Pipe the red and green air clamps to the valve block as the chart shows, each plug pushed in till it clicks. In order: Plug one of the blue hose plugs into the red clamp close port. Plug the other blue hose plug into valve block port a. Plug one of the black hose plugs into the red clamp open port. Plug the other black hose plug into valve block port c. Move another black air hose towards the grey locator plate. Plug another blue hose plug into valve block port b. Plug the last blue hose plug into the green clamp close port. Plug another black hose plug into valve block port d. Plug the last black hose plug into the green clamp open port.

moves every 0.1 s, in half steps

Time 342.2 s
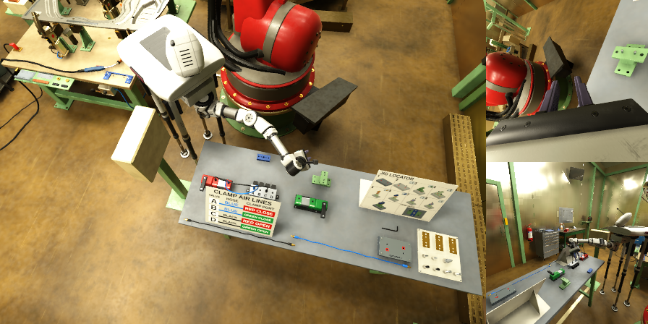C567 R586836405553558562536551422030e505804445

R542468520551522489500
R542468523549522492500
R541468522545520494500e509510508
R539468521535516495500e514510515
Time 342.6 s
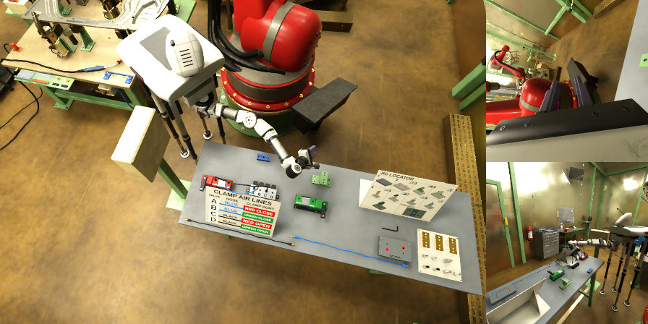C567 R594829410565533569529573438030e505806444

R534472520524512498500e514506515
R526476515514508499500e510502511
R514488508
R503498502
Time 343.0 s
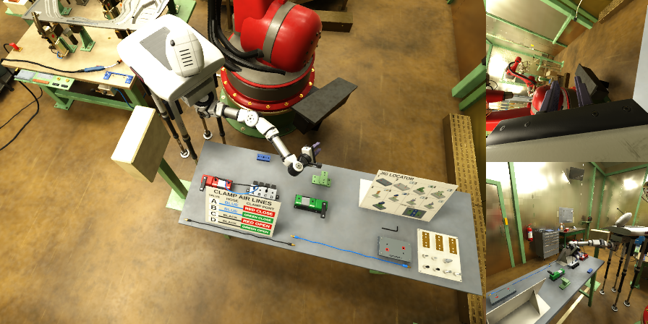C567 R599825413568526568526578444030e507807446

hold
hold
R500496500
R500484500e500484496
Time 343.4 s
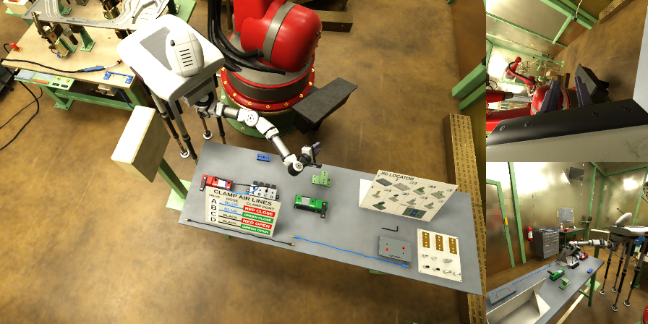C567 R599825413568526568526578444030e507807446

R500468500e498468496
R500452500e498460496
R500456500e499464497
R500460500e501464498
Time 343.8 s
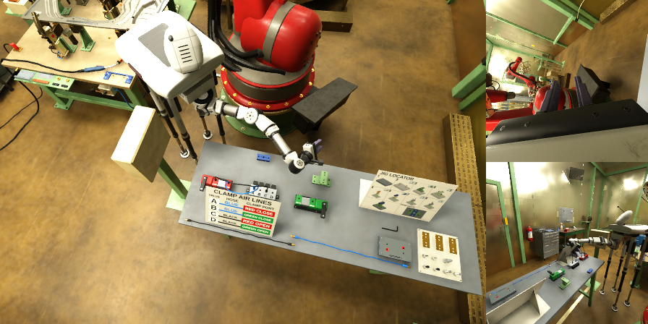C567 R599816413568526568527578444030e506800446

R500466500e501464498
R500464500e501464498
R498464499e501464498
R500464500e500464500
